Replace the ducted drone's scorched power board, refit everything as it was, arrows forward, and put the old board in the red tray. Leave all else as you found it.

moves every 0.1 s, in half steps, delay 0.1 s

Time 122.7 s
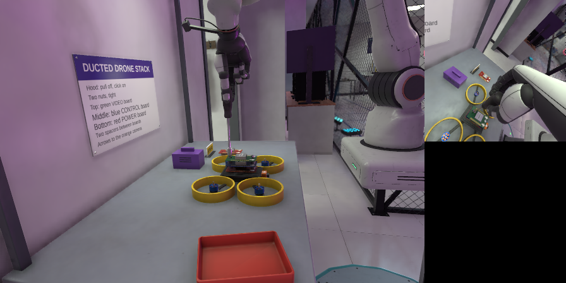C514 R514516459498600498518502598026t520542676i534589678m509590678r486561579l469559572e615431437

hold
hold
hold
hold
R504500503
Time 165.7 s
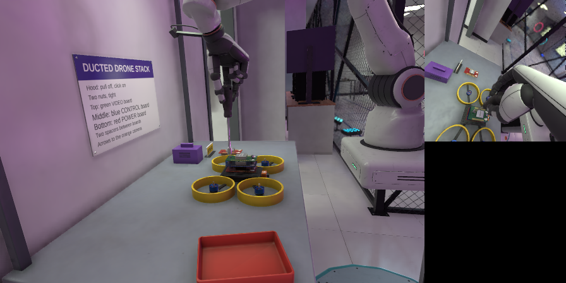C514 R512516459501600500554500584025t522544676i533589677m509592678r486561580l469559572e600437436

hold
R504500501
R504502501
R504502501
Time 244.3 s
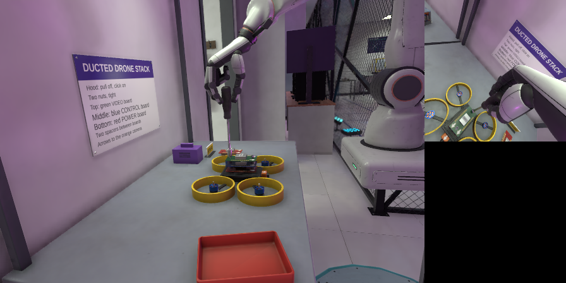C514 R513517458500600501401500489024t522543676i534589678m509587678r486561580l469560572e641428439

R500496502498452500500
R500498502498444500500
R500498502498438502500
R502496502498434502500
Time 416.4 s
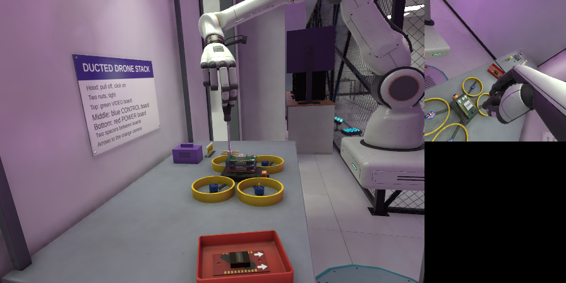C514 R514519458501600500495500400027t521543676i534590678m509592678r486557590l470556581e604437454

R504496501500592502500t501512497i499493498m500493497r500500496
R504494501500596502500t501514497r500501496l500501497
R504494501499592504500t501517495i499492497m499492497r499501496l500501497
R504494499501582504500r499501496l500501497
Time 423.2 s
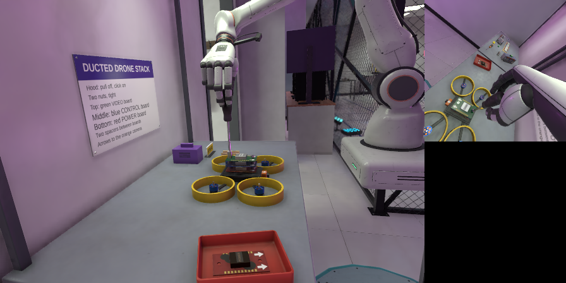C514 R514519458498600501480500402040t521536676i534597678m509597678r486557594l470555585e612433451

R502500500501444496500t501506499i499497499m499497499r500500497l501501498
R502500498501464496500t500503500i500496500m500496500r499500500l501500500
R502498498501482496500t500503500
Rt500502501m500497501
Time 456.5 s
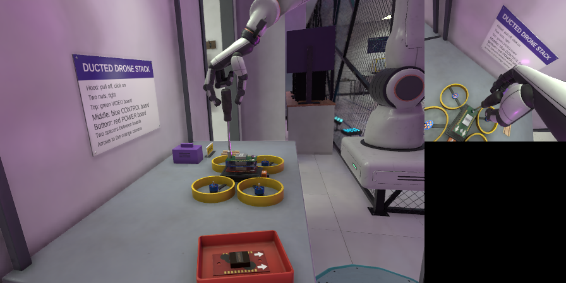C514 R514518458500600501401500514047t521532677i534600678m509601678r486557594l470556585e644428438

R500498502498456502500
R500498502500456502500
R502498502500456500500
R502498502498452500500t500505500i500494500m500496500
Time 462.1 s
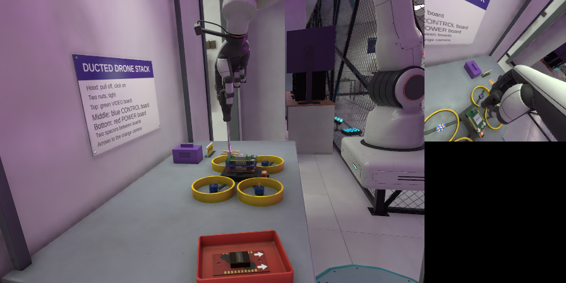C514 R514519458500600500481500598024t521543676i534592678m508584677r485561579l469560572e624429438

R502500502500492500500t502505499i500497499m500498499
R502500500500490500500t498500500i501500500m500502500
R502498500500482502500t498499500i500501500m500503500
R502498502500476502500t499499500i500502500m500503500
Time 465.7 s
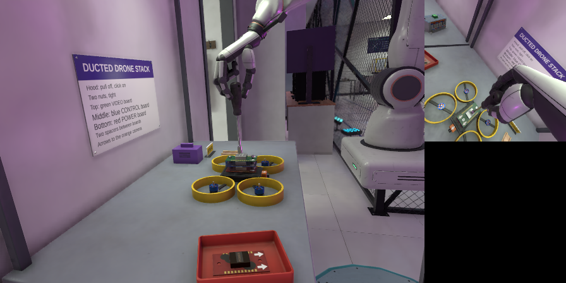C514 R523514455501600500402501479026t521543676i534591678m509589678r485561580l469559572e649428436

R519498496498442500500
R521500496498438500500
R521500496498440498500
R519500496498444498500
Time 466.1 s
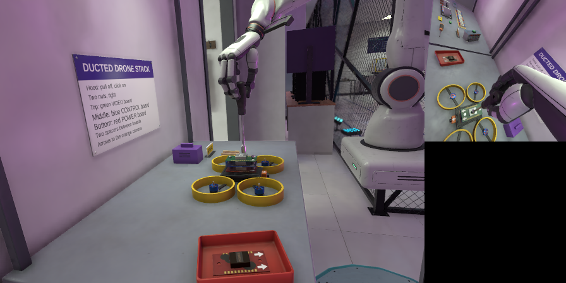C514 R527514454500600501420500439026t521543676i534591678m509589678r485561580l469559572e641428439

R513500497498460498500
R511500498498476498500
R506500499499488496500
hold
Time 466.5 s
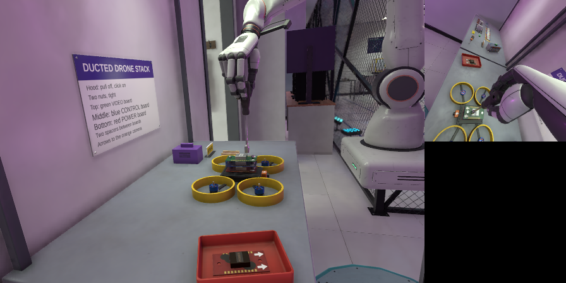C514 R529514454500600500439500421026t521543676i534591678m509589678r485561580l469559572e636428441

hold
Rt503516496
hold
hold
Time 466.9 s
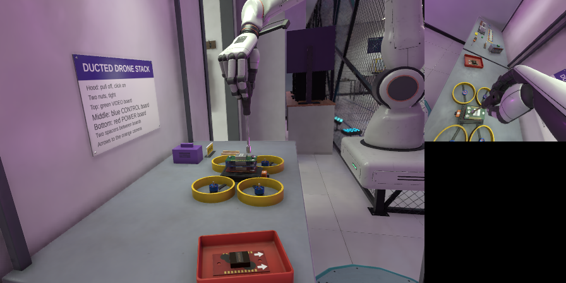C514 R529514454501600500440501420026t521543676i534591678m509589678r485561580l469559572e635428442

R511502498498502502500
R517504497
R517506497498502502500
R513506497
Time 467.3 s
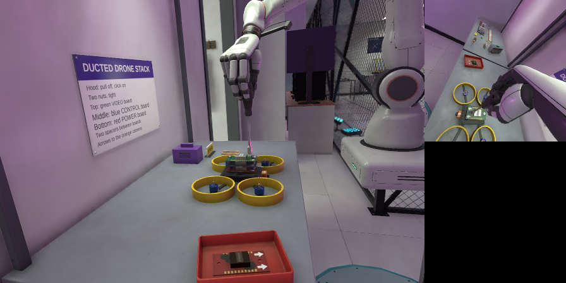C514 R531515453501600499439499421026t522543676i534591678m509588678r485561580l469559572e637428441

R509504498498500500500
R504500499
R502500500
hold
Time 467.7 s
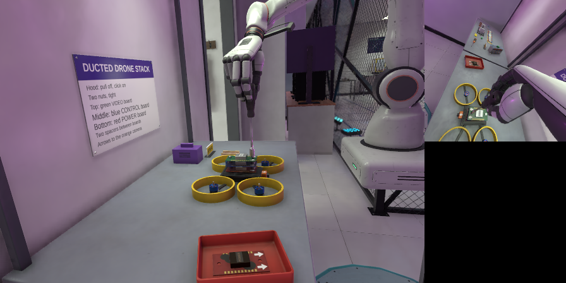C514 R532516452501600498439499421026t522543676i534591678m509588678r485561580l469559572e638428440

hold
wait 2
R502498502
hold
R504500503
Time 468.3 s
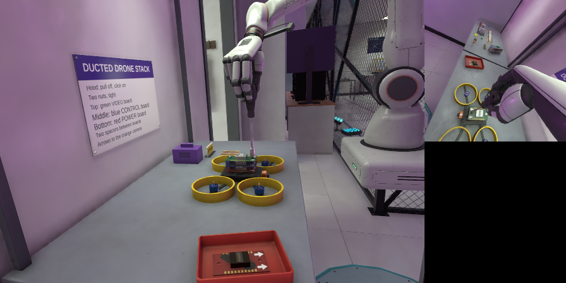C514 R532516453501600498439499421026t522543676i534591678m509588678r485561580l469559572e638428440

R504500503
R502500502
R502502502
R502504500
R502506500
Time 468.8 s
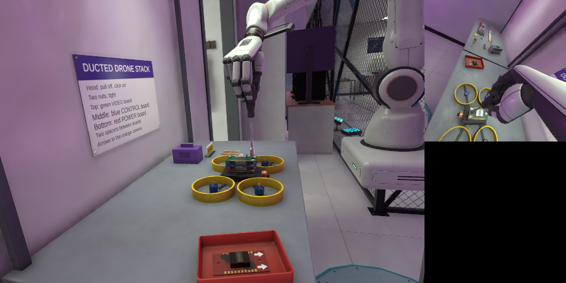C514 R532516453500600498439498421026t522543676i534591678m509588678r485561580l469559572e638428440

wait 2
R502502500
R502496500
hold
R502496500
R502496500
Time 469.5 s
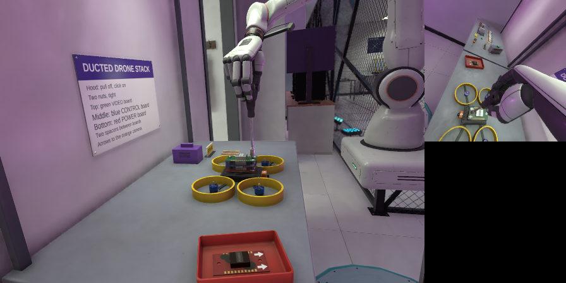C514 R532516453501600498439499421026t522543676i534591678m509588678r485561580l469559572e638428440

hold
hold
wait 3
Rt501516496i498490497
hold
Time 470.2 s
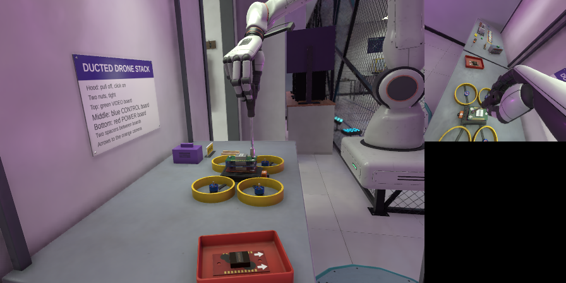C514 R532516453501600498439499421026t522543676i534591678m509588678r485561580l469559572e638428440

hold
R502500502
R502502502
R502504500
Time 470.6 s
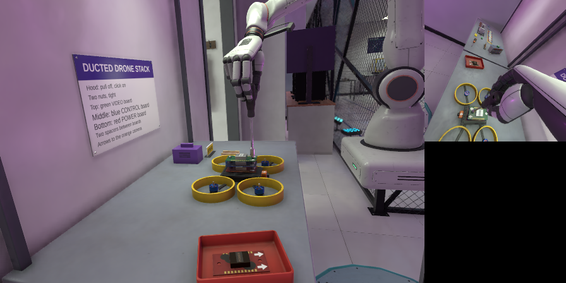C514 R532516453501600498439499421026t521543676i533591678m509588678r485561580l469559572e638428440

R502504500
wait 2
R502500500
R502496500
hold
R500494500
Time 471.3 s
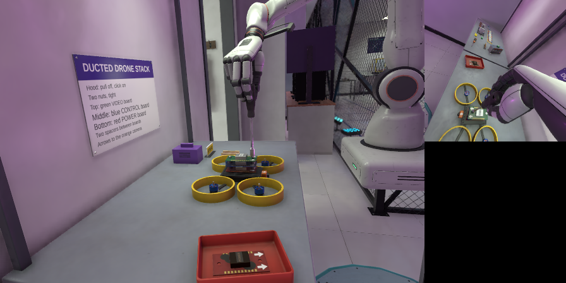C514 R533516453501600498439499421026t521543677i533591678m509588678r485561580l469559572e638428440

hold
hold
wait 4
R504498503
hold
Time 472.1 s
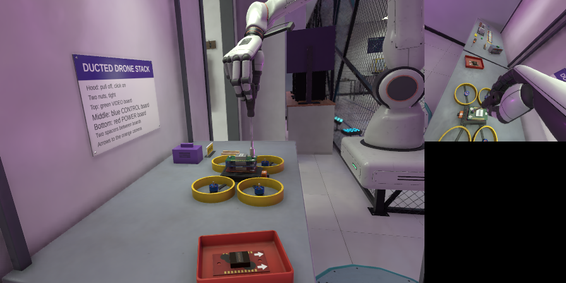C514 R532516453501600498439499421026t521543677i533591678m509588678r485561580l469559572e638428440

R504500503
R502502500
R502502500
R502502500
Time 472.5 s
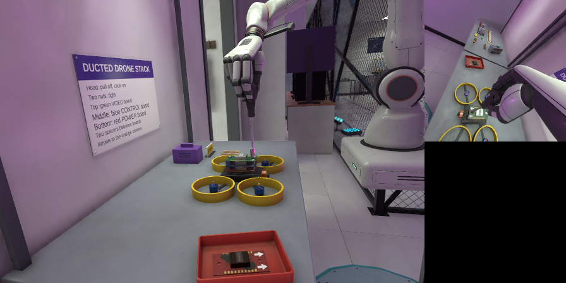C514 R533516453501600498439499421026t521543677i533591678m509588678r485561580l469559572e638428440

R502504500
hold
hold
hold
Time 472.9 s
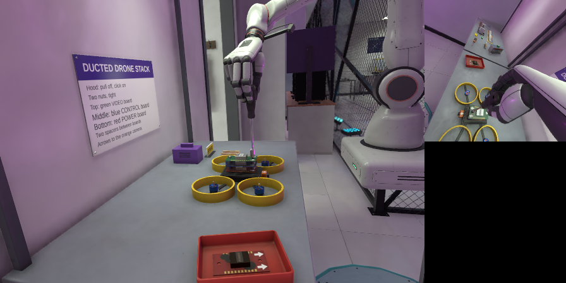C514 R533517453501600498439499421026t521543677i533591678m509588678r485561580l469559572e638428440

R502502500
R502506502
R502510502
R500508500
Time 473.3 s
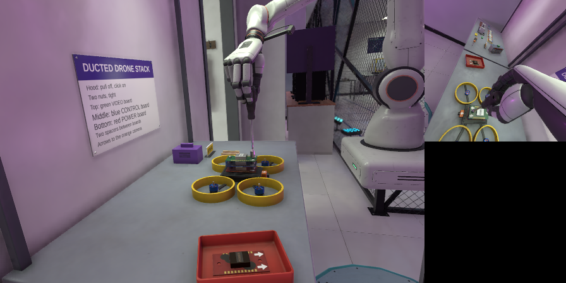C514 R533518454501600498439499421026t521543677i533591678m509588678r485561580l469559572e637428441

hold
R502502500
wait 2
R503498495502522500500
R504496491504546501500
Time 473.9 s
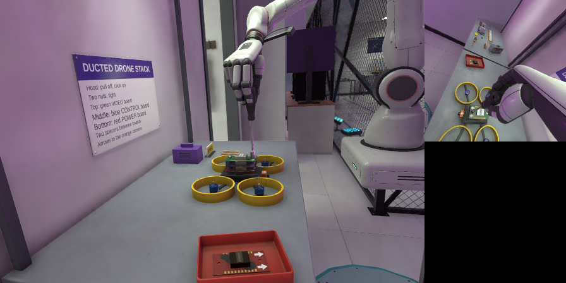C514 R532519453501600498437499422026t521543676i533591678m509588678r485561580l469559572e639428440

R506496491504556501500
R505496495502558502500t503517495
R502496498502558502500
R502496498500556502500
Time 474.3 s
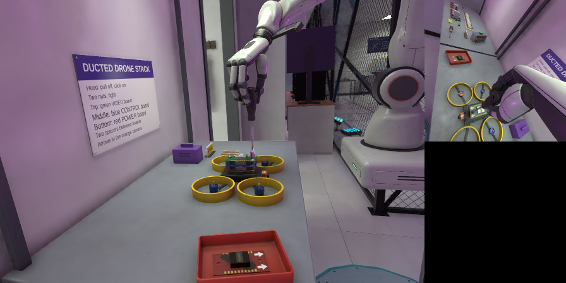C514 R533519452501600500411500454026t521543676i533591678m509588678r485561580l469559572e653429434

R502496500500550502500
R502496500502546500500
R502496500502542500500
R500498498502542500500
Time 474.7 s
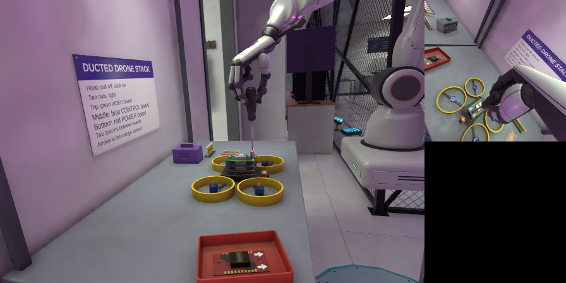C514 R533519452501600500401501489026t521543676i533591678m509588678r485561580l469559572e662431433

R500498498500542500500
R500498498500542500500
R502498500502542500500
R502498500502540500500
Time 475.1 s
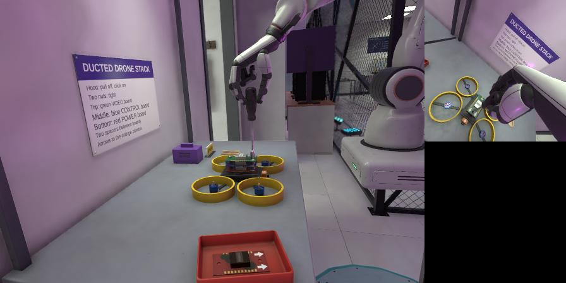C514 R533519452500600499402500521026t521543676i533591678m509588678r485561580l469559572e666431436

R500498500500540500500
R500498500500544498500
R500500500500550498500
R500500500500558498500
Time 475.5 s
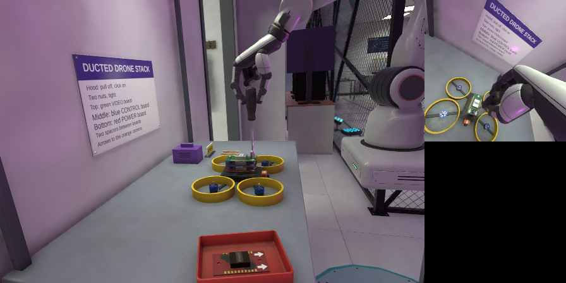C514 R533519452500600499414500551026t521543676i533591678m509588678r485561580l469559572e664431439

R500500500502562498500
R500500498500574498500
R500500498500590498500
R498502500501598496500
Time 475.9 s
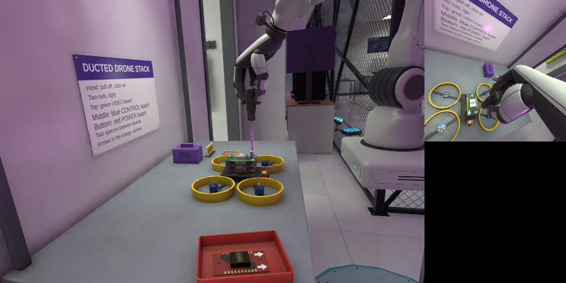C514 R533518452498600499451500587026t521543676i533591678m509588678r485561580l468559572e650428441

R498502500499604496500
R500502500497608495500
R500502500497610495500
R500502500499608496500
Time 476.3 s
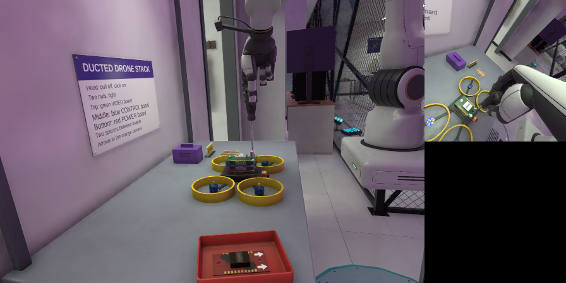C514 R533518452498600500528501596026t521543676i533591678m509588678r485561580l468559572e625429437

R502504500497608495500
R502504500497606495500
R502502502496608497500
R502502502496610499500
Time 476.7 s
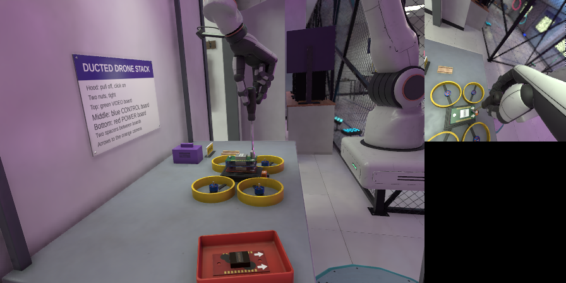C514 R533518452499600502589500546026t521543676i533591678m509588678r485561580l468559572e605435438

R502502502494606499500
R502502502494604499500
R504502503496600499500
R504502503496592499500
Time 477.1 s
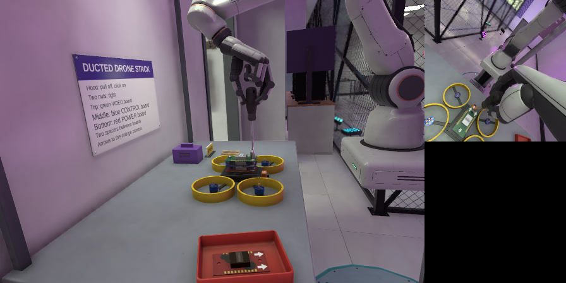C514 R533518452500600501595501469026t521543676i533591678m509588677r485561580l468559572e600437445

R502502500496572501500
R502502500496550501500t502511497i499494498m500496498
R504502501497520504500t501503500i500499500m500499500
R504502501497496504500t500499500i500501500m500501500
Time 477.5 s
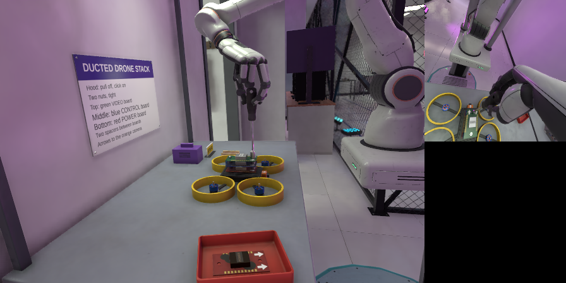C514 R533518452501600501570500429026t520542676i533591678m509588677r485561580l468559572e604436448

R502502498498480502500t500499500i500502500m500501500
R500504500500470500500t500498500i500502500m500502500
R502502500500454500500t500498500i500503500m500503500
R502502498500436500500t500493500i500507500m500510500r500499502l500499502
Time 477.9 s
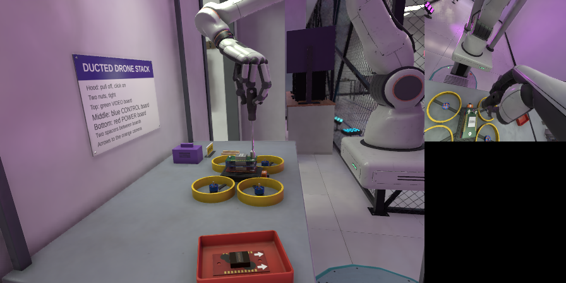C514 R533519453500600501581501442031t520540676i534593678m509590677r485561580l468559572e602437447

R503500496500416500500t501493500i500507500m500510500r500500505l502496504
R503500496500402500500r500498505l501499506
R503500496502396500500i500501500r500497509l501499504
R502498498502394500500l500501506
